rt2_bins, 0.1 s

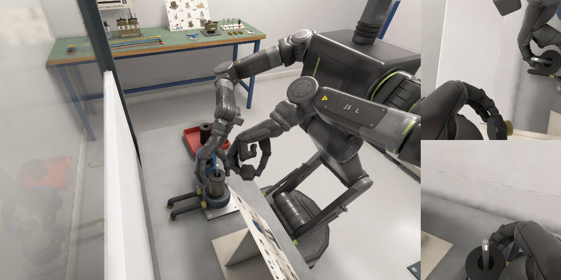R 497 72 119, -7 57 -82, 99 12 0, 66, tips 15 6 124, 24 87 125, 6 87 126, -10 41 63, -21 40 56. L 460 191 273, 29 46 -84, -84 54 0, 35, tips 14 -20 124, 24 -70 125, 6 -71 125, -10 -43 56, -22 -42 51. Base. Camera 680 515 709, -26 -70 -66, -94 34 0

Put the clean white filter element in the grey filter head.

0 128 123 134 128 128 128 79 128 128 128 128 128 128 128 128 128 128 128 128 128 128 129 128 128 128 128 128 128 200 128 128 128 128 128 128 128 128 128 128 128 128 128 128 128 128 128 128
